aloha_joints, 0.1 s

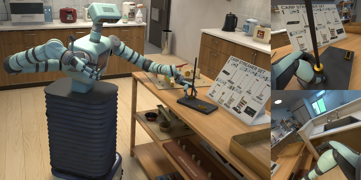R joints -65 53 100 131 128 -56 99, 295 -478 342, 72 57 -39, 53 -82 -21, 81, tips 13 -10 103, 18 89 104, 3 90 105. L joints 61 34 -40 88 44 -79 118, 676 86 36, 29 -51 -81, -86 -50 1, 30, tips 14 -17 104, 20 -60 105, 6 -60 105. Torso joints 166. Base. Camera 748 -1522 732, -24 89 -39, 96 27 3
[1.064, 0.585, -0.690, 1.542, 0.776, -1.379, 2.067, 0.37, 0.014, -0.017, 0.104, 0.020, -0.060, 0.105, 0.006, -0.060, 0.105, -1.135, 0.918, 1.750, 2.281, 2.231, -0.981, 1.730, 1.00, 0.013, -0.010, 0.103, 0.018, 0.089, 0.104, 0.003, 0.090, 0.105, 0.166, 0.000, 0.000, 0.000]

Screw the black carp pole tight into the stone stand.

[1.068, 0.354, -0.624, 1.480, 0.580, -1.853, 2.569, 0.29, 0.013, -0.023, 0.104, 0.020, -0.057, 0.106, 0.006, -0.056, 0.106, -1.135, 0.918, 1.751, 2.280, 2.232, -0.981, 1.729, 1.00, 0.013, -0.010, 0.103, 0.018, 0.089, 0.104, 0.003, 0.090, 0.105, 0.166, 0.000, 0.000, 0.000]
